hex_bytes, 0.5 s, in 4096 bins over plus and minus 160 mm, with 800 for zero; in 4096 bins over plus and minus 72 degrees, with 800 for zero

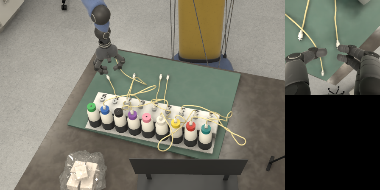R -289 1485 1419, 0 100 -1, -98 0 -19, 27, tips 0 -26 158, 15 23 160, -15 24 160. Base. Camera 1548, -6 77 64, 100 8 0

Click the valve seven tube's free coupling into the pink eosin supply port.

785800650800800800D4680080E806800800800800800800800800800
